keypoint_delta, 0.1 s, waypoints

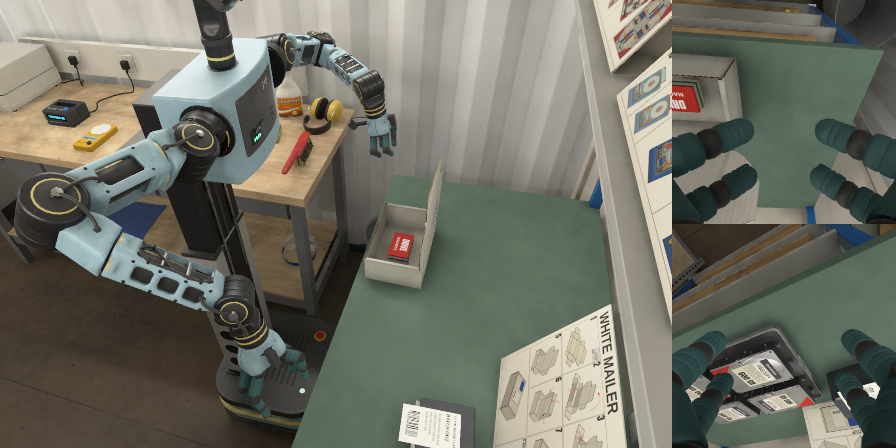R -157 817 441, 22 95 -21, 69 0 73, 82, tips 18 -49 131, 19 49 131, -19 49 131, -19 -49 131. L 109 786 1168, 25 97 -6, 25 0 97, 36, tips 19 26 111, 19 -26 110, -19 -26 111, -19 26 111. Base. Camera 1846, -4 67 74, 100 6 0

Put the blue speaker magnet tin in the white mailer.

R501499500497501498502501505t500500500i500500500m500500500r500500500 L501500500496501495499501504t500501500i500500500m500500500r500500500 B500497515
